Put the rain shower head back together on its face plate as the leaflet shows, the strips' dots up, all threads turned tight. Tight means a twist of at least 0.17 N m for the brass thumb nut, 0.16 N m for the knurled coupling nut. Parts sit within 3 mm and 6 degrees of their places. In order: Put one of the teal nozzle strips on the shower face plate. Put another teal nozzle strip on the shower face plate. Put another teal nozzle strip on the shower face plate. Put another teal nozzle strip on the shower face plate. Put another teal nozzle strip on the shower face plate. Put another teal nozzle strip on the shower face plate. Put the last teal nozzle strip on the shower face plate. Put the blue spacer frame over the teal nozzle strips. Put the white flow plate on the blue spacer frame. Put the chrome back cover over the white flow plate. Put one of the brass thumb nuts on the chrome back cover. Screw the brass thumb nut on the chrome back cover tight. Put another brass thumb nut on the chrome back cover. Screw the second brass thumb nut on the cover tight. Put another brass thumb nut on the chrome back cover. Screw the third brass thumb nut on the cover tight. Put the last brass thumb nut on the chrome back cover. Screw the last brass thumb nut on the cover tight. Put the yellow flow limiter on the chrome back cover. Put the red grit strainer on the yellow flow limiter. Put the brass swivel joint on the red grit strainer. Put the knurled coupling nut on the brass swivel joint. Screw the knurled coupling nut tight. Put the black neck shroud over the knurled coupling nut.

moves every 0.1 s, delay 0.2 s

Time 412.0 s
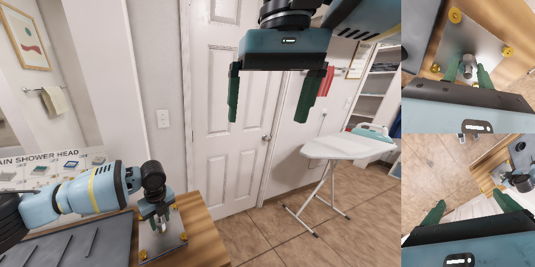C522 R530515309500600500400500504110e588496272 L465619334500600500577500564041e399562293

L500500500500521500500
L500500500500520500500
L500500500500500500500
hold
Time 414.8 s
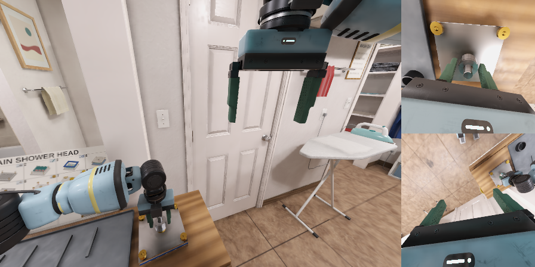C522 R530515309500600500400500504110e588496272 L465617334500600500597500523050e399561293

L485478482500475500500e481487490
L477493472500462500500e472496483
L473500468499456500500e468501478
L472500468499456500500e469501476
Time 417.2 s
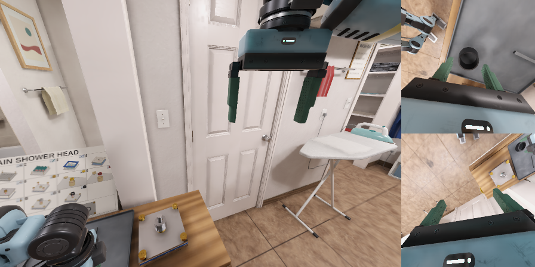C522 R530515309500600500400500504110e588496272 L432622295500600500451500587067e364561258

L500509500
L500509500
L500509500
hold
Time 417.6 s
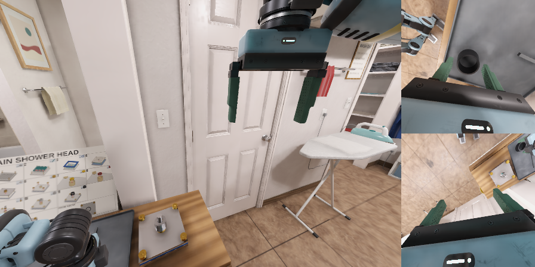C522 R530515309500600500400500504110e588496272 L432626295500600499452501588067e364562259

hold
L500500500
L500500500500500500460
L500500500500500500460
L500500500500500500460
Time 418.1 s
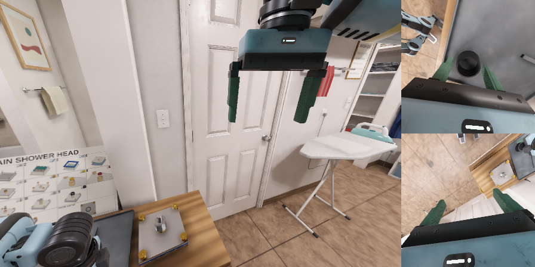C522 R530515309500600500400500504110e588496272 L432629295500600500452500588067e364563259

L500500500500500500460
L500500500500500500490
L500500500500500500490
L500500500500500500490
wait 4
L500490500
L500479500
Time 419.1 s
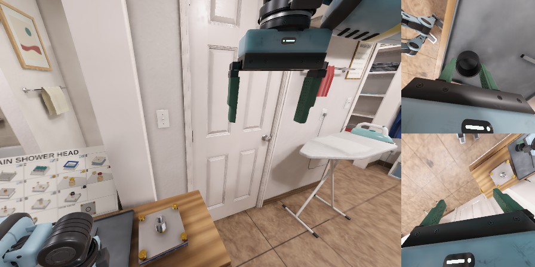C522 R530515309500600500400500504110e588496272 L432629295500600499452501588052e364563259

L500465500
L501455501500499500500
L505450506500495500500
L511453512500489500500e510483518
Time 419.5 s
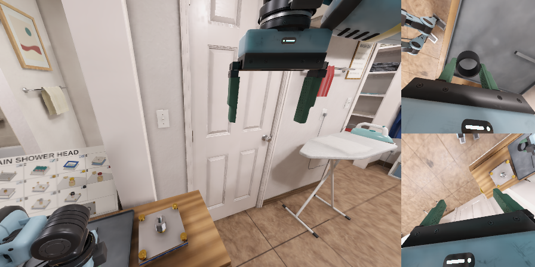C522 R530515309500600500400500504110e588496272 L432620295500600500452500588052e364560258

L521470524500476500500e519488531
L530488536500464500500e528496540
L534497541499458500500e535500543
L535498542500457500500e536499539
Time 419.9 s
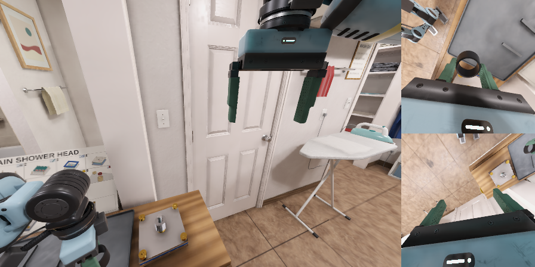C522 R530515309500600500400500504110e588496272 L437601301500600500436500576052e368553266

L535500542501458500500e538500536
L534499541501459500500e538499532
L531500538501463500500
L527500533502470500500
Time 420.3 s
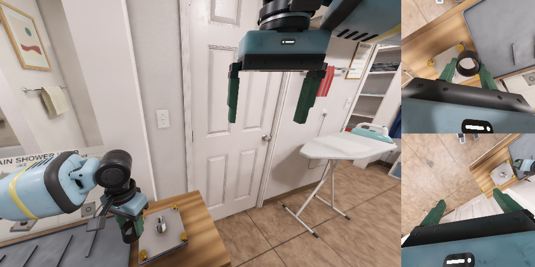C522 R530515309500600500400500504110e588497272 L450600316500600499405500531051e384553283

L518502523502478500500
L510504513501485500500
L504505506500492499500
L502504503500497499500
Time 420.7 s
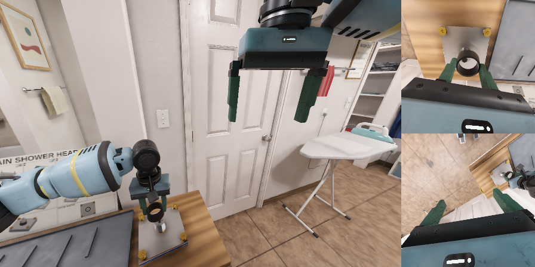C522 R530515309500600500400500504110e587496272 L463600332500600500403500478051e397553292

hold
hold
hold
L500508499500500501500
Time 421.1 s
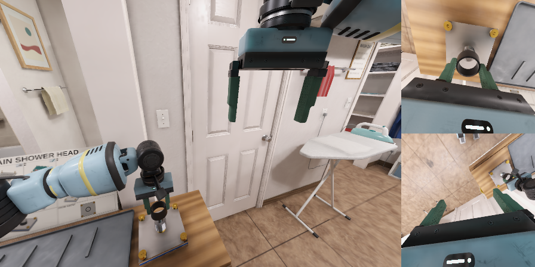C522 R530515309500600500400500504110e588496272 L465601334501600500405500470051e399554293

L500516499
L500518499
L499515500
L499511500
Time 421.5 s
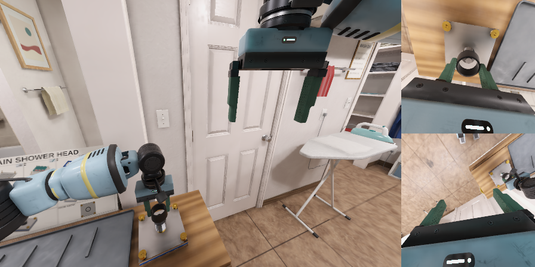C522 R530515309500600500400500504110e587496272 L465605334500600500405500470051e399556293

L500509499
L500507499
L500505500
hold
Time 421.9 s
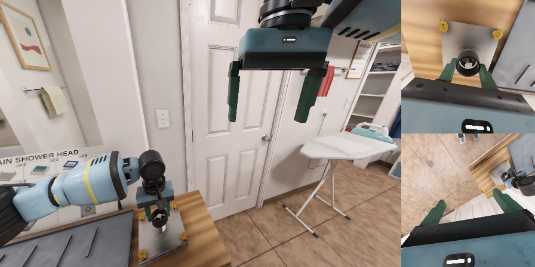C522 R530515309500600500400500504110e588496272 L465610333500600500405500470051e399558293

hold
hold
L500505500
L500511500e501501500
L500514500
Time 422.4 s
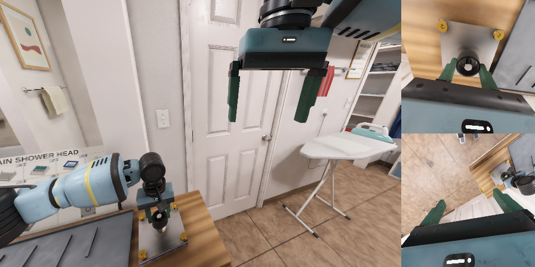C522 R530515309500600500400500504110e587496272 L465611333500600500405500470051e399559293

L500513500
L500514499
L500512500
L500509500
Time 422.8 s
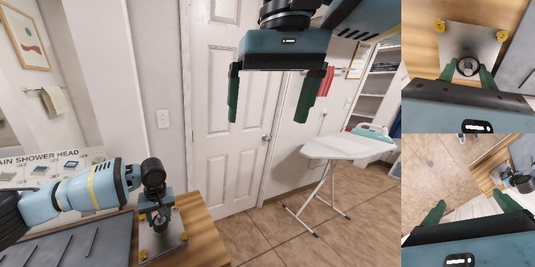C522 R530515309500600500400500504110e588496272 L465617334500600500405500470051e399561293

L500506500
hold
L500501500
hold
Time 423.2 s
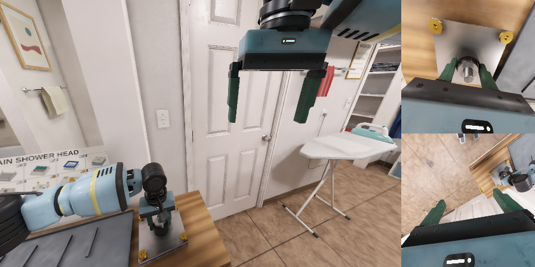C522 R530515309500600500400500504110e588496272 L465621334500600500405500470051e399563293

hold
L500500500500500500514
hold
hold
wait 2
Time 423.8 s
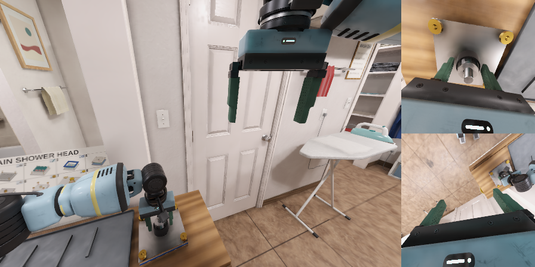C522 R530515309500600500400500504110e588496272 L465621334500600500405500470062e399563293

hold
L500492501
L500481501
L501468500
L500461498500500500535
L498458490e495478499
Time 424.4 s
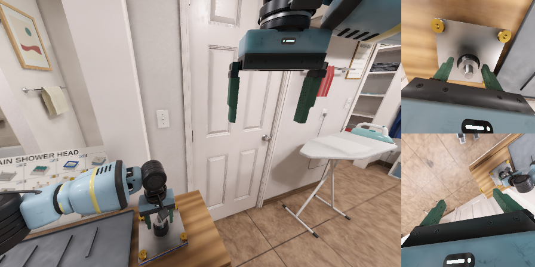C522 R530515309500600500400500504110e588496272 L465617334500600500405500470065e399561293

L496462480
L494473472
L493483469
L493490474
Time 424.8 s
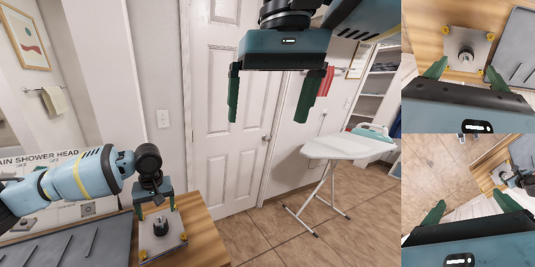C522 R530515309500600500400500504110e587496272 L464600329500600501405500470098e396553292

L495494482
L498496489
L499498494
L500499497
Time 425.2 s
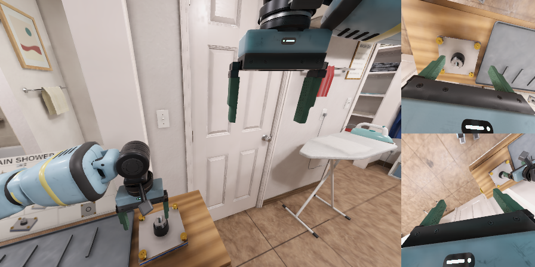C522 R530515309500600500400500504110e588496272 L461595318500600501405500470100e391551289

hold
hold
hold
hold
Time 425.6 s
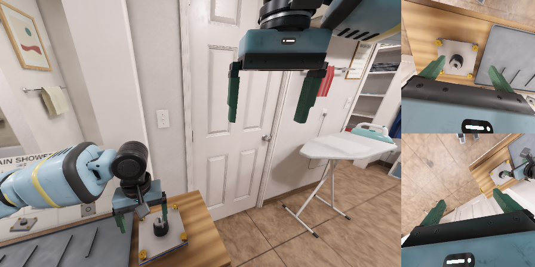C522 R530515309500600500400500504110e588496272 L461594317500600500405500470100e390551288

hold
hold
hold
hold
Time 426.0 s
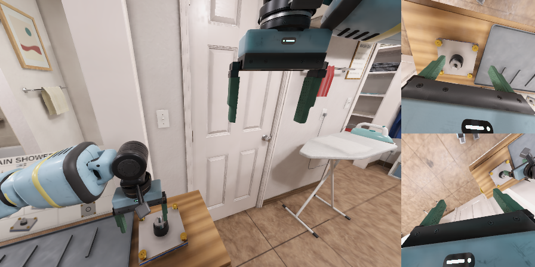C522 R530515309500600500400500504110e588496272 L461594317499600500405500470100e390551288

hold
hold
